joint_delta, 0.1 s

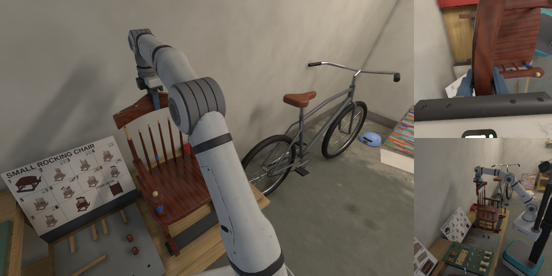R joints -18 39 50 0 91 85, 677 204 545, 0 0 -100, -92 -40 0, 30. Torso joints 485. Base. Camera 8 133 907, 75 -16 -64, -20 -98 0

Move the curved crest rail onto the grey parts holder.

R478507479497510492470 B500500500
